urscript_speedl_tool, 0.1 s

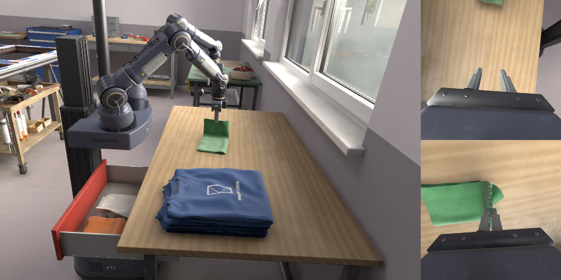R 65 519 1410, 2 99 15, 11 -15 98, 5. L 41 410 1746, 0 91 -42, -100 0 1, 40. Base. Camera 1421, 3 41 91, 100 -7 0

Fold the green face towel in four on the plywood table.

speedl(in_tool([0.003, -0.096, -0.054, -0.34, 0.00, 0.01]), a=5) # right
rq_move(255) # right
speedl(in_tool([0.000, 0.000, 0.000, 0.00, 0.00, 0.00]), a=5) # left
rq_move(162) # left
set_base([0.000, 0.000, 0.00])
